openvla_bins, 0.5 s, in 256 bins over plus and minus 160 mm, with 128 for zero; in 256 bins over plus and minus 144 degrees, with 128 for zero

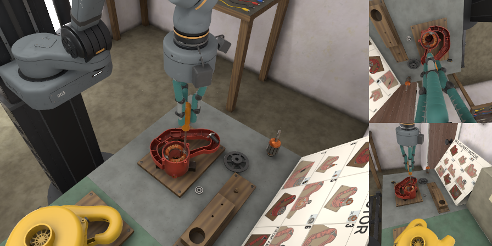R 4 -16 646, -4 68 74, -99 -15 8, 18. Camera 670, 2 -68 -73

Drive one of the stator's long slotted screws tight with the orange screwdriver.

128 129 128 129 93 89 20
